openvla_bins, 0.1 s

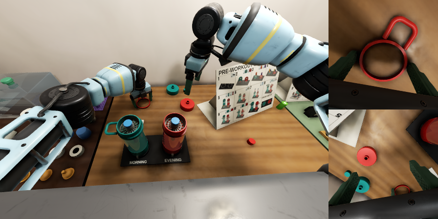R 119 -105 455, 0 63 78, -52 66 -54, 98. L -133 -45 688, 0 63 77, 83 -43 35, 99. Base. Camera 517, 0 -63 -77

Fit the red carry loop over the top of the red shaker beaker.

128 128 128 128 128 128 228 128 128 128 128 128 128 178 128 128 128
